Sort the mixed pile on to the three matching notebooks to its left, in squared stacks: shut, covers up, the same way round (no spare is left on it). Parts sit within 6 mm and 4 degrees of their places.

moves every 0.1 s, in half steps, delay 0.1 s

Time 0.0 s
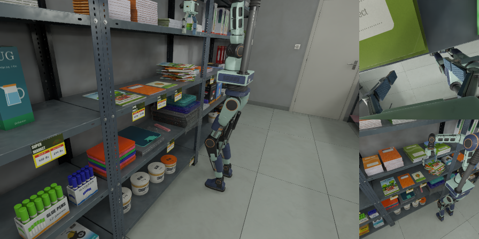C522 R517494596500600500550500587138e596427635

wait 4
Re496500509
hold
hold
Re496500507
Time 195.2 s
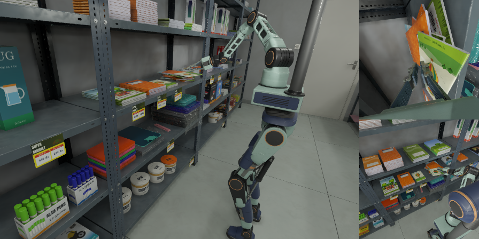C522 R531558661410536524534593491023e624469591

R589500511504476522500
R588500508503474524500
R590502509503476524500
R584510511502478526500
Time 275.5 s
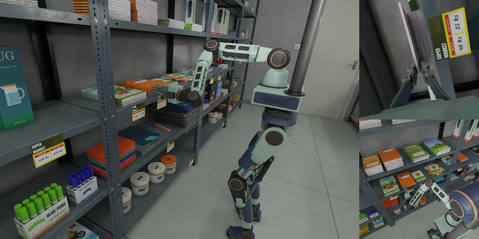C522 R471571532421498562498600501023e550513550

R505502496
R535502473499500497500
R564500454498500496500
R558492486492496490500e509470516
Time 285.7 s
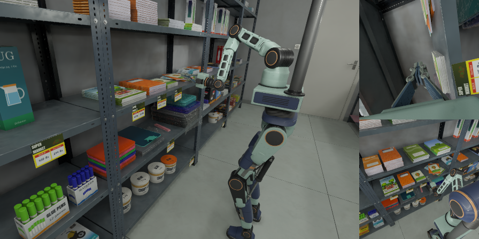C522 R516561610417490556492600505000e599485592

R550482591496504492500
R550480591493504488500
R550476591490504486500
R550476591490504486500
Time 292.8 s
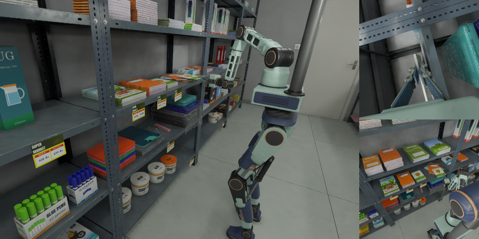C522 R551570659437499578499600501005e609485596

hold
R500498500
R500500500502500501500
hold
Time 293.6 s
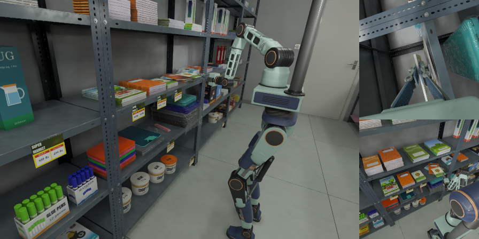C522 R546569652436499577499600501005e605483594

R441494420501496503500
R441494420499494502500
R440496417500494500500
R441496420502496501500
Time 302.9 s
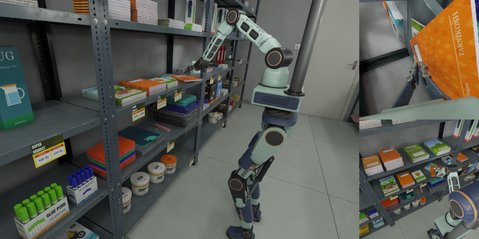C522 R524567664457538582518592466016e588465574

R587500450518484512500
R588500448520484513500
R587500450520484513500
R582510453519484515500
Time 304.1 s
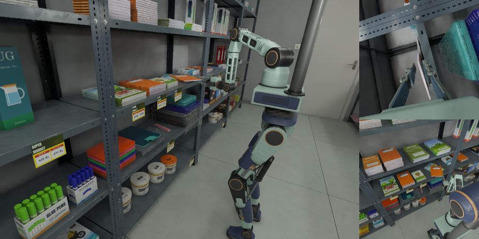C522 R550577652436499577499600501024e598489593

hold
hold
R500500500500500500476
hold
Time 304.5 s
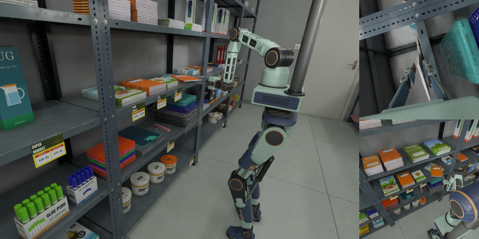C522 R548577654436499577500600500024e598489593

R500502500
hold
hold
hold
hold
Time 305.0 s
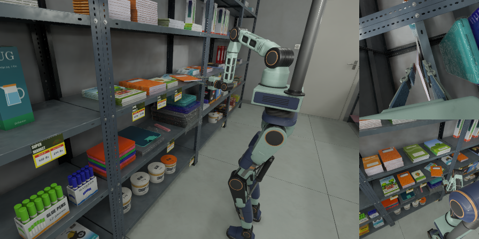C522 R548577654436499577500600500015e598489593

hold
hold
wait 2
R500498500
R500492500
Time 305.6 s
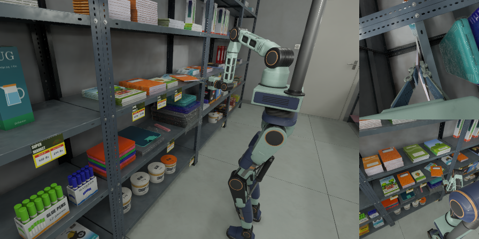C522 R548577654436500577500600500006e598489593

R500474500
R501460498503500502500
R501468498
R500490500
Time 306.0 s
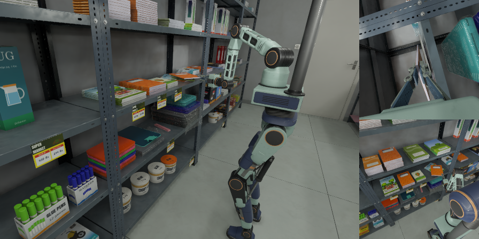C522 R548571654436499577500600501006e598484591

hold
hold
R473486461501494503500
R448474422501488503500e471478476
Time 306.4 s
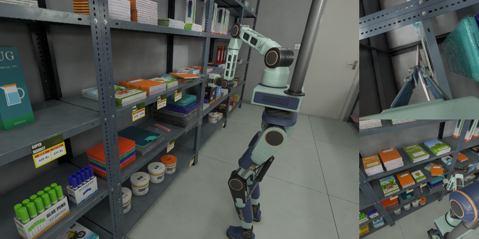C522 R546570651435499576499600501006e598483591

R436472405502486504500
R438480408502484504500
R438486408501484503500
R438486406502484501500
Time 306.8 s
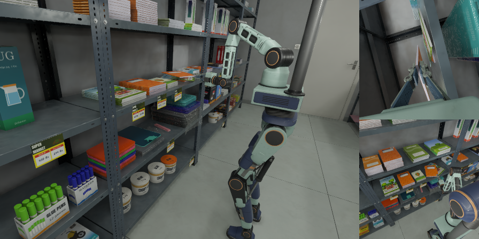C522 R533566631427499568499600501007e591478585

R440488407502486501500
R438490406501484503500e461498472
R440490410501484503500
R438492406501484503500
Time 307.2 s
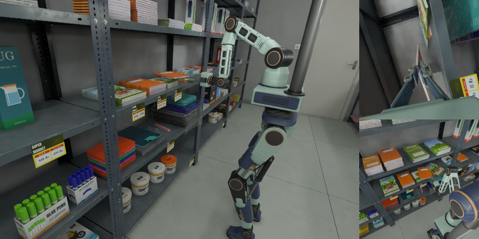C522 R519564610420499560499600501007e583477578

R440492407501486503500
R440494407501484503500
R440496407501484503500
R440498407501484503500
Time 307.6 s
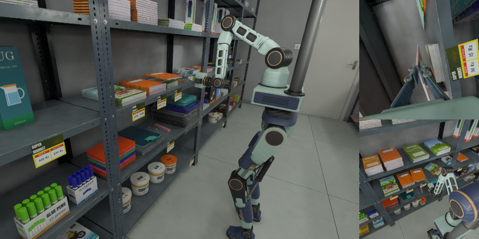C522 R506563590414498551499600501007e575477572

R438498406501484503500e461506462
R440498407501484503500
R442500411501486503500
R450508421499488502500
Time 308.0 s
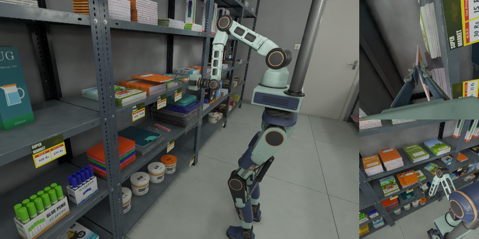C522 R491563567409498540498600501007e567480564

R468524447499490502500
R487536479500496500517
R498526499
hold
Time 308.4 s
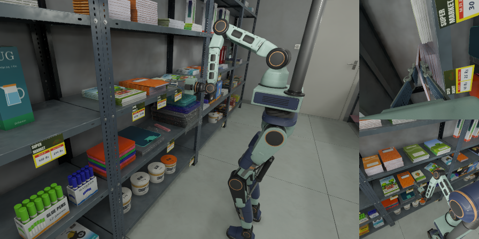C522 R488568562407498538498600501018e563486562

hold
R508502498
R543502483499500497500
R570500467498500496500
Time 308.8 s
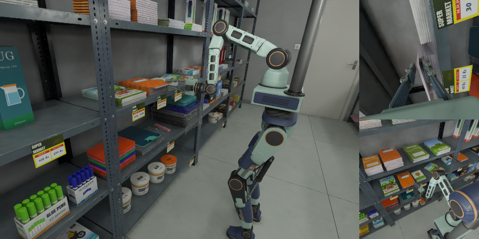C522 R492569561407499538499600501024e563485562

R538492458495506489500
R489486455492510480500
R465482452490512479500
R465482452490512479500
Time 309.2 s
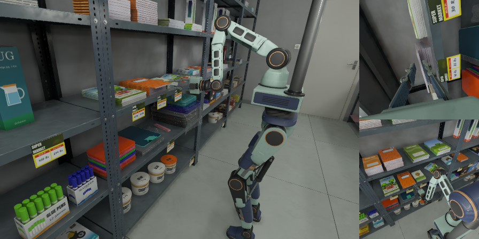C522 R494566551411512543510599495024e564477557

R463482451488512478500
R466482453487510479500
R481488471492506487500
hold
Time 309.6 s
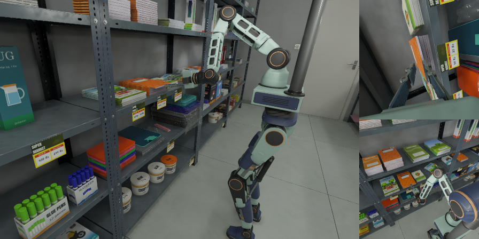C522 R487563542417527549523596486024e566469551

hold
hold
R494500498500498500500
R488500497500496500500
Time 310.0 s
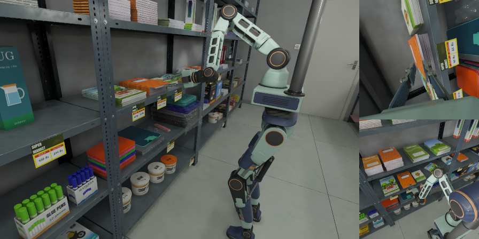C522 R487563542417527548524596486024e566468551

R479500506
R474500514500500500500
R469500518
R467500517
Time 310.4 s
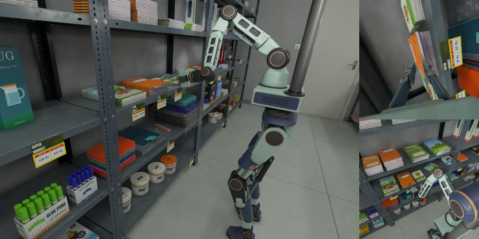C522 R481563545416527548524596486024e566469551

R469500518500502500500
R470500516
R483500508
hold
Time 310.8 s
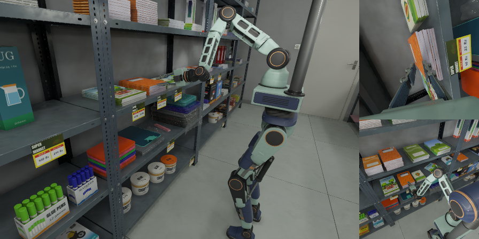C522 R476563548417527549524596486024e565470552

R500498500
hold
R504498501
R533490508502500504500
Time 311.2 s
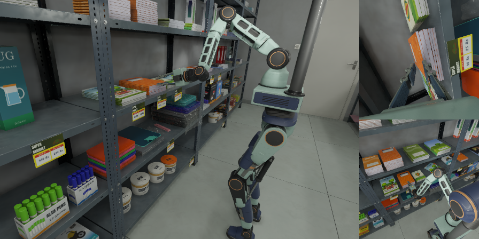C522 R477562548417527548523596486024e566470552

R560484521504502508476
R565490553507502512500
R555500583509504516500
R548506594511504517500
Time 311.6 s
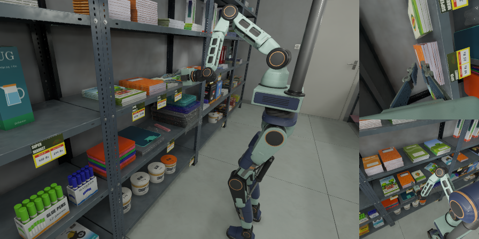C522 R489560558416518550516598490001e570469557

R549506595511504517500
R552506595511504517500
R550504594510504514500
R549504593508504513500
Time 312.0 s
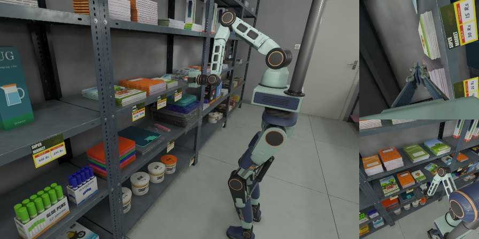C522 R501561582415503553503600498000e573475567

R550500594508504510500
R552498592506504506500
R552496592502504504500
R552494592501504503500
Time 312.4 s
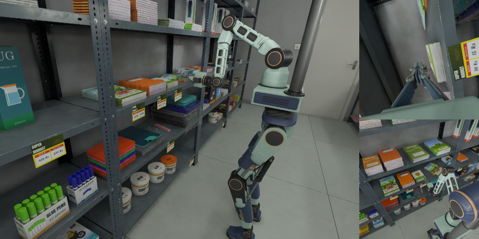C522 R511561599417498555498600501000e581476576

R550492594500504500500
R550490594499504497500
R550488591497504493500e545466508
R550486591496504492500e544462503
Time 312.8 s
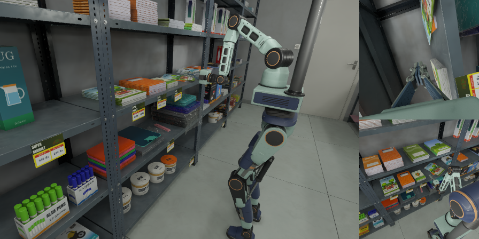C522 R522559620418500557500600500000e591472581

R549484588494504491500e546462499
R552486592492504490500e547464498
R552484592492504490500
R551484589492504490500
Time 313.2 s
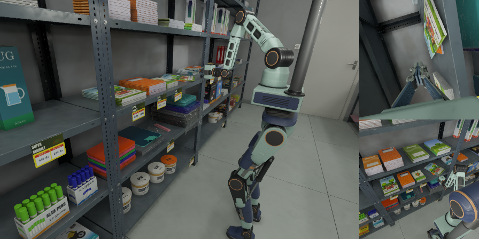C522 R533556640419508559506600495000e601464581

R549484585493504488500
R531490552
hold
R500500500
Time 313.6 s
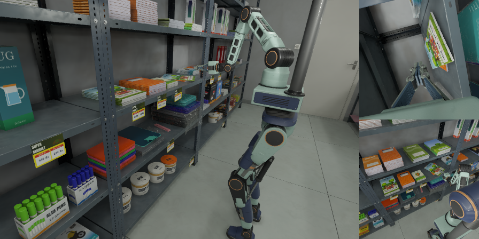C522 R540554652421514559511599492000e607461581

R498500499
R493504503498500499500
R466518523494500494500
R438530545491502489500
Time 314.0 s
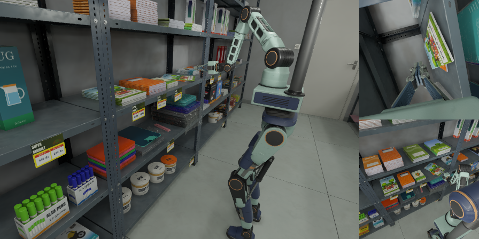C522 R536555654421516559513599490000e606462581

R427536555488504485500
R428538558487504484500e457528503
R429536556489502483500
R429536556489504483500
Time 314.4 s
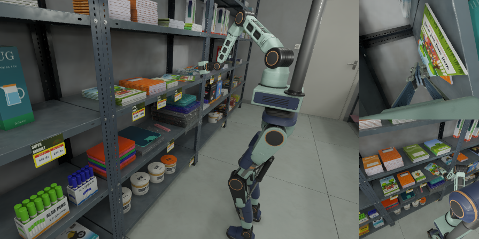C522 R520564666424530558524595482000e597469583

R430538554488504485500
R435540550488504485500
R458544534492502490500
R482544517
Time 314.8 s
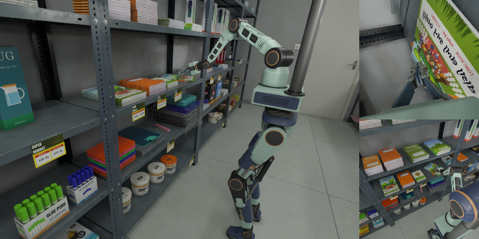C522 R506573676429542557533591474000e592480586

R512530496
R532512481
R545514475e507476490
R547514476
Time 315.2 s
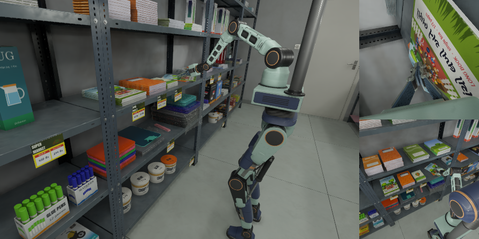C522 R512575673429540557532591475000e592479586

R545514475
R544514477
R532514485
hold
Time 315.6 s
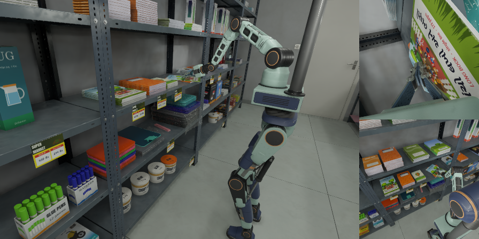C522 R519575670428540557531592475000e595475585

hold
R504486498
R511464495498498496524
R540462479506488506500
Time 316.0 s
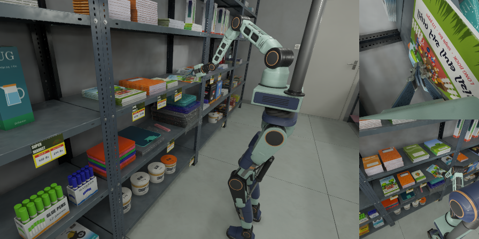C522 R520571669429542557533591474000e597471584

R575486459510478514500e557488519
R590498452511472519500e564504531
R590498447511470519500
R592500446511470519500
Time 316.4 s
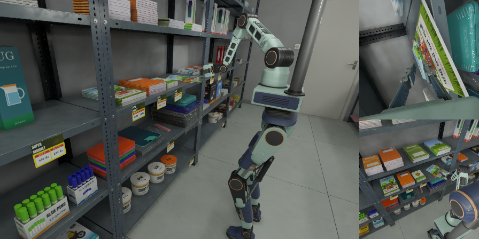C522 R538569659416528545525596487024e610470589

R593502447510470521500
R587508450508470524500
R579520454508472524500
R547544473508482524500
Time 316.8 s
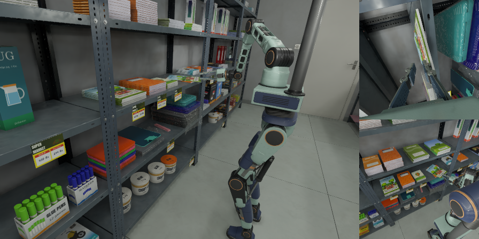C522 R558572648404509527509600498024e624480597

R511560491506492523500
R483544503504498515500
R470516509
R463500509
